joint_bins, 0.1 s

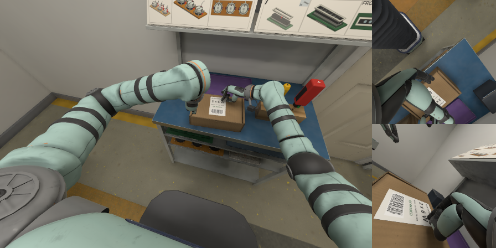R joints 58 13 -14 53 97 -71 -34, 646 -10 84, 5 44 -90, 43 80 42, 0, tips 17 37 68, 14 40 105, 5 37 63. L joints 68 40 -48 122 102 -140 -42, 510 109 211, 91 10 -41, 40 9 91, 81, tips 13 10 103, 18 -87 105, 3 -89 106. Torso joints 231. Base. Camera 158 22 564, 52 18 -83, 27 -96 -4

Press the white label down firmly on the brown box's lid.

128 128 128 128 128 128 128 0 128 128 128 128 128 128 128 128 128 128 128 128 128 128 128 128 255 128 128 128 128 128 128 128 128 128 128 128 128 128
